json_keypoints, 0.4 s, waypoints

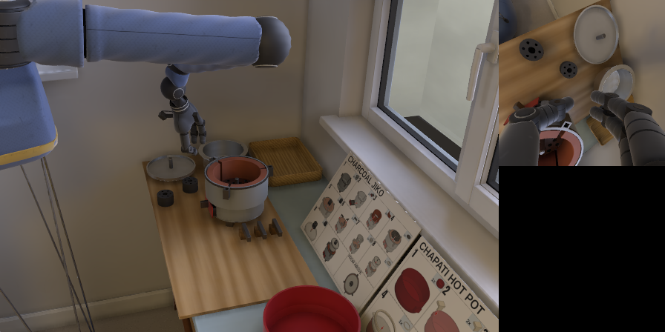R 660 97 968, 35 19 -92, 67 63 38, 28, tips 0 -25 176, 15 24 178, -15 25 179. Camera -96 -1410 1847, 47 73 -50, 84 -54 1
{"arm": {"points": [618.6, 74.5, 1078.0, 644.0, 82.2, 958.6, 676.0, 112.4, 976.9], "thumb": [0.0, -25.3, 176.3], "index": [15.2, 24.4, 177.9], "middle": [-15.2, 25.2, 178.5]}}

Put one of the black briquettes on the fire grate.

{"arm": {"points": [650.2, 135.2, 976.7, 632.9, 118.0, 856.8, 666.5, 152.2, 856.7], "thumb": [0.0, -25.6, 176.4], "index": [15.2, 24.7, 177.8], "middle": [-15.2, 25.8, 178.6]}}
